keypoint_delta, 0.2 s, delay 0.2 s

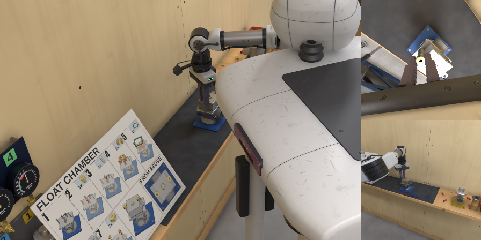R -5 884 1354, 0 100 0, -45 0 89, 17. Base. Camera 1004, -6 58 81, 100 10 0

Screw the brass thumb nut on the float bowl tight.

R499499501491500481511500518 B500500500
